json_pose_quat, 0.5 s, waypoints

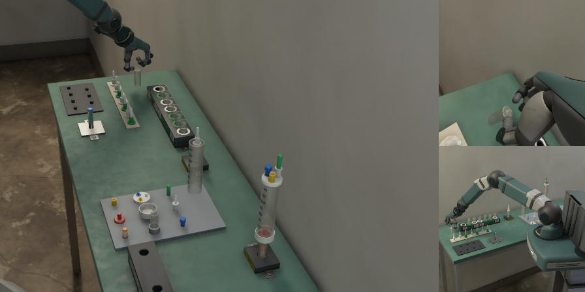R 581 -492 60, 0 0 -100, 71 -70 0, 17, tips 17 25 107, 17 70 107, 6 43 74. Base. Camera -1209 -820 980, 83 2 -56, 6 -100 6
{"arm": {"position": [0.581, -0.492, 0.060], "rotation": [0.001, -0.922, -0.386, 0.000], "gripper": 0.017, "thumb": [0.017, 0.025, 0.107], "index": [0.017, 0.070, 0.107], "middle": [0.006, 0.043, 0.074]}, "base": [0.000, 0.000, 0.000]}

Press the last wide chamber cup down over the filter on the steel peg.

{"arm": {"position": [0.581, -0.492, 0.043], "rotation": [-0.001, -0.923, -0.385, 0.001], "gripper": 0.012, "thumb": [0.018, 0.030, 0.106], "index": [0.018, 0.065, 0.107]}}
